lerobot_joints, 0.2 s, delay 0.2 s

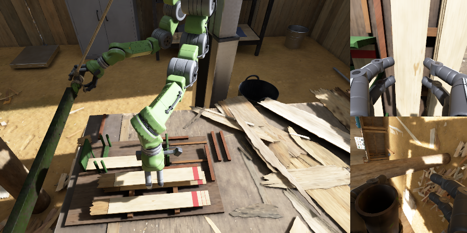R joints -29 -16 44 74 134 58 20, 611 -15 818, 87 4 -50, -50 -1 -87, 72, tips 18 -44 146, 18 44 146, -18 44 146, -18 -45 147. L joints 55 11 56 34 135 127 -22, 364 602 787, 0 1 -100, 22 97 1, 46, tips 18 31 147, 18 -31 146, -18 -31 146, -18 31 146. Torso joints 618. Base. Camera 413 994 1438, -21 -69 -69, -95 30 0
{"right_j1.pos": -29.2, "right_j2.pos": -16.1, "right_j3.pos": 43.9, "right_j4.pos": 74.0, "right_j5.pos": 133.7, "right_j6.pos": 57.7, "right_j7.pos": 20.2, "right_grip.pos": 57, "right_thumb_x.pos": 18.4, "right_thumb_y.pos": -43.5, "right_thumb_z.pos": 146.0, "right_index_x.pos": 18.4, "right_index_y.pos": 44.2, "right_index_z.pos": 146.5, "right_middle_x.pos": -18.4, "right_middle_y.pos": 44.2, "right_middle_z.pos": 146.5, "right_ring_x.pos": -18.4, "right_ring_y.pos": -44.7, "right_ring_z.pos": 146.9, "left_j1.pos": 54.5, "left_j2.pos": 10.6, "left_j3.pos": 56.3, "left_j4.pos": 33.9, "left_j5.pos": 134.9, "left_j6.pos": 126.5, "left_j7.pos": -22.2, "left_grip.pos": 36, "left_thumb_x.pos": 18.4, "left_thumb_y.pos": 31.1, "left_thumb_z.pos": 146.5, "left_index_x.pos": 18.4, "left_index_y.pos": -30.7, "left_index_z.pos": 146.3, "left_middle_x.pos": -18.4, "left_middle_y.pos": -30.5, "left_middle_z.pos": 146.2, "left_ring_x.pos": -18.4, "left_ring_y.pos": 31.2, "left_ring_z.pos": 146.4, "t1.pos": 617.9, "forward.pos": 0.0, "left.pos": 0.0, "turn_left.pos": 0.0}

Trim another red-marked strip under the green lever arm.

{"right_j1.pos": -29.4, "right_j2.pos": -15.9, "right_j3.pos": 43.4, "right_j4.pos": 73.6, "right_j5.pos": 133.1, "right_j6.pos": 57.3, "right_j7.pos": 20.8, "right_grip.pos": 57, "right_thumb_x.pos": 18.4, "right_thumb_y.pos": -42.5, "right_thumb_z.pos": 147.0, "right_index_x.pos": 18.4, "right_index_y.pos": 44.5, "right_index_z.pos": 146.5, "right_middle_x.pos": -18.4, "right_middle_y.pos": 44.5, "right_middle_z.pos": 146.5, "right_ring_x.pos": -18.4, "right_ring_y.pos": -41.7, "right_ring_z.pos": 147.0, "left_j1.pos": 48.2, "left_j2.pos": -1.0, "left_j3.pos": 71.2, "left_j4.pos": 38.1, "left_j5.pos": 125.3, "left_j6.pos": 140.5, "left_j7.pos": -21.5, "left_grip.pos": 25, "left_thumb_x.pos": 18.4, "left_thumb_y.pos": 25.2, "left_thumb_z.pos": 145.4, "left_index_x.pos": 18.4, "left_index_y.pos": -22.3, "left_index_z.pos": 144.6, "left_middle_x.pos": -18.4, "left_middle_y.pos": -22.0, "left_middle_z.pos": 144.5, "left_ring_x.pos": -18.4, "left_ring_y.pos": 22.3, "left_ring_z.pos": 144.7, "t1.pos": 617.6, "forward.pos": -0.1, "left.pos": -0.1, "turn_left.pos": 0.0}
